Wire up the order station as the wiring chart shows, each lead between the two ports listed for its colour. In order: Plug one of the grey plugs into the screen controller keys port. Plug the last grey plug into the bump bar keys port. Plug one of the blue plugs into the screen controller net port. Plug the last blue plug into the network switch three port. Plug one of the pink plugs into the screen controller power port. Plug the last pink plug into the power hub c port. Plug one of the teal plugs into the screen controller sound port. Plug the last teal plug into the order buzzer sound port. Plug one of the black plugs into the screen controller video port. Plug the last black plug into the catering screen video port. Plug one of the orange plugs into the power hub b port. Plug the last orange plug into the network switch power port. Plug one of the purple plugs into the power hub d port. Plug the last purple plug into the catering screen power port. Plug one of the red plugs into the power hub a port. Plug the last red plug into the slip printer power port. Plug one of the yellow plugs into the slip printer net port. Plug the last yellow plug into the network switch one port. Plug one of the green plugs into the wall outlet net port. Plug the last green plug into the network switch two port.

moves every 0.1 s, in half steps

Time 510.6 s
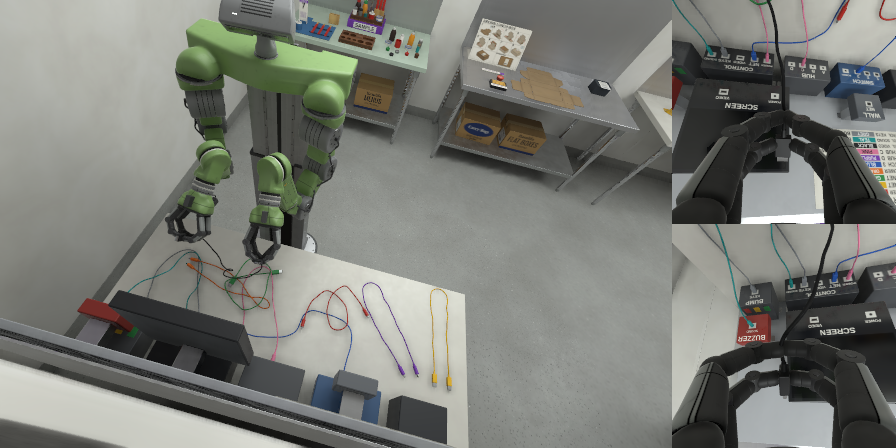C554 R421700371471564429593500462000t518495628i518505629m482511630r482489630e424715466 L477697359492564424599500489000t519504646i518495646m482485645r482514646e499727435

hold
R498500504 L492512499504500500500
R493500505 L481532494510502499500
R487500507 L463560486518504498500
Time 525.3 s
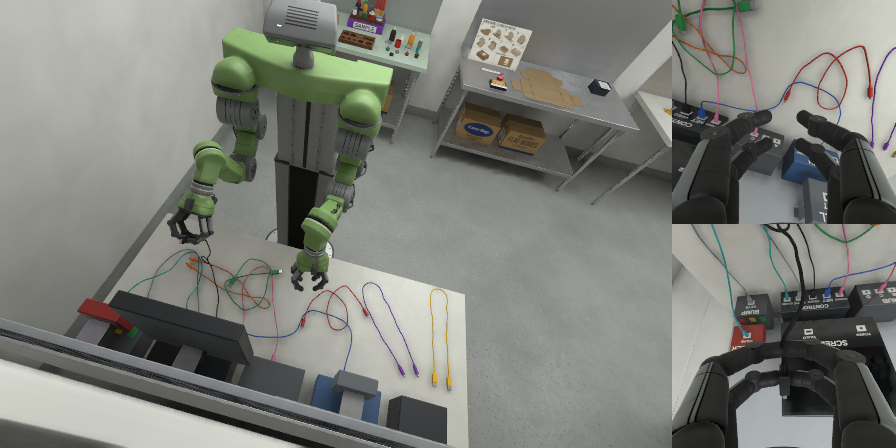C554 R423703372477571433595500468000t518495628i518505629m482511630r482489630e445716464 L513722353495598480599507510027t519521646i518479646m482479647r482521647e535703427

B500509500
B500510500
B500510500
B500510500
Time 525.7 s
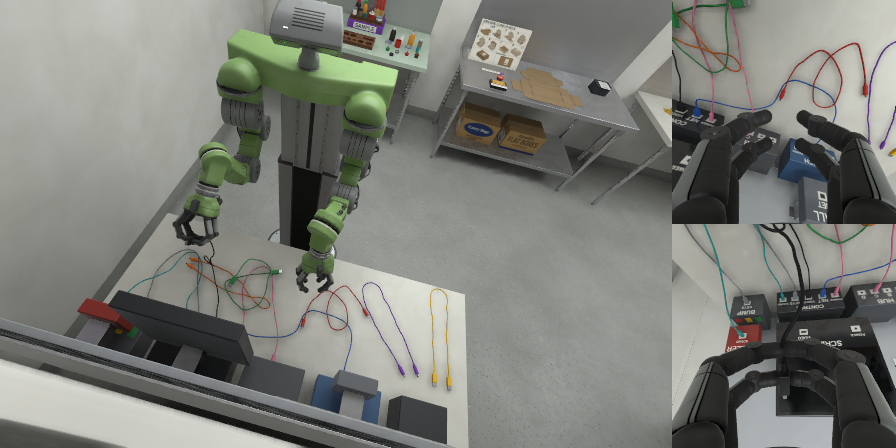C554 R427703371477571433595500468000t518495628i518505629m482511630r482489630e449716463 L517722352495598480599507510027t519521646i518479646m482479647r482521647e539703427

B500510500
B500510500
B500510500
B500509500
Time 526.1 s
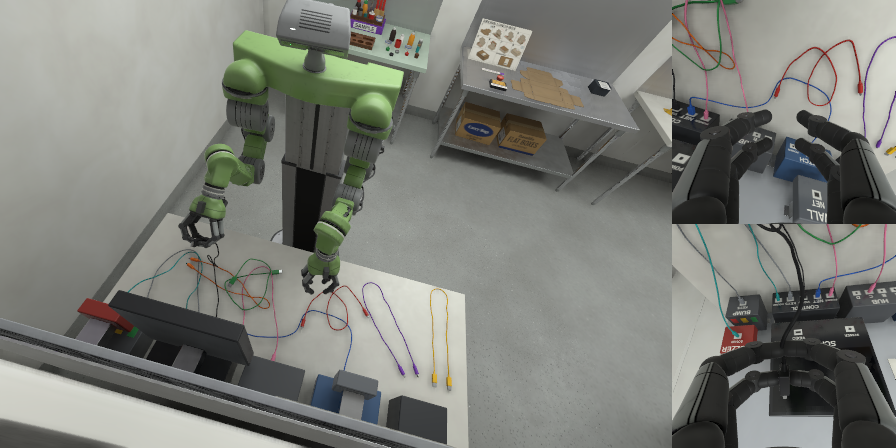C554 R431703370477571433595500468000t518495628i518505629m482511630r482489630e453716462 L521722351495598480599507510027t519521646i518479646m482479647r482521647e543703426

B500507500
B500505500
B500504500
B500503500
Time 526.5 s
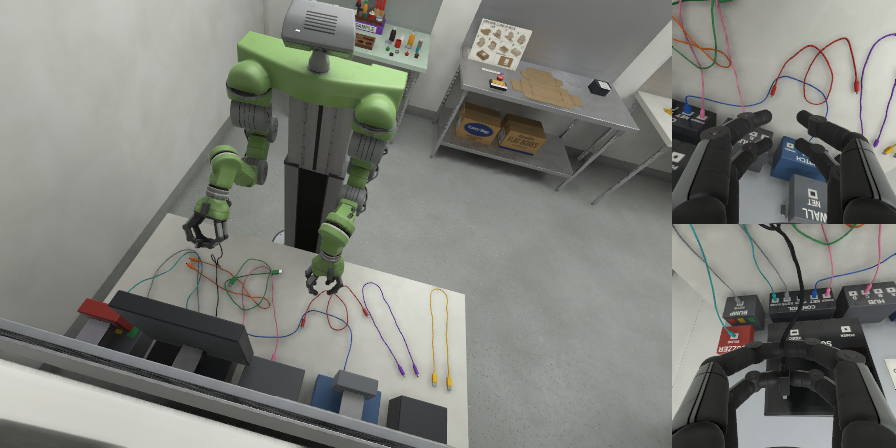C554 R434703369477571433595500468000t518495628i518505629m482511630r482489630e455716462 L524722350495598480599507510027t519521646i518479646m482479647r482521647e545703425

hold
B500501500
B500502500
B500504500
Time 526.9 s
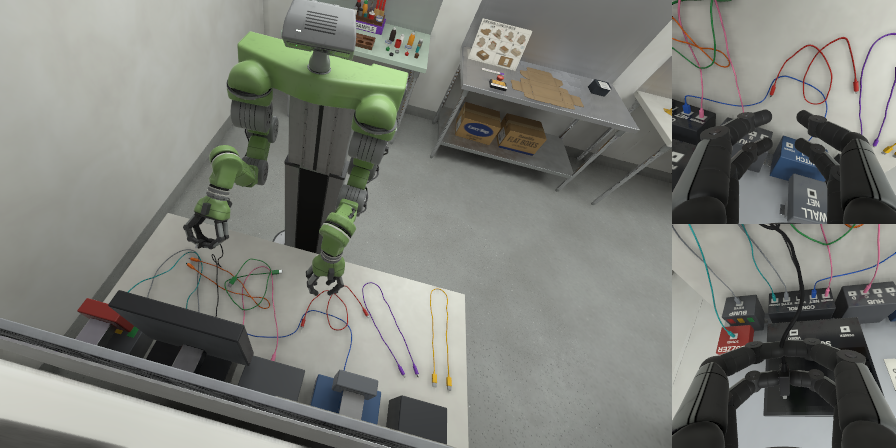C554 R434703369477571433595500468000t518495628i518505629m482511630r482489630e456716462 L524722350495598480599507510027t519521646i518479646m482479647r482521647e546703425

B501506500
B501507500
B500508500
B500509500
